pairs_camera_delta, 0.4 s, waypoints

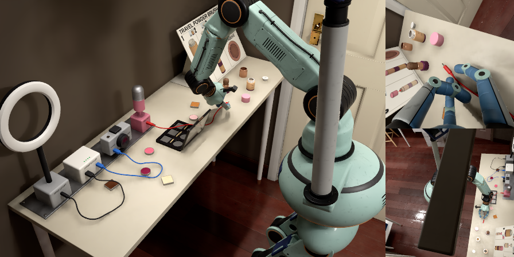R 134 -112 1665, 47 24 85, -43 90 -1, 29, tips 0 29 102, 17 9 147, -16 10 147. Base. Camera 1084, 0 -80 -60

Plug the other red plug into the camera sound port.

position x=-1 y=+2 z=+5 grip=+1 index index_x=+1 index_y=-1 index_z=-1 middle middle_x=+0 middle_y=+0 middle_z=+0 | base forward=+0 left=+0 turn_left=-0.1
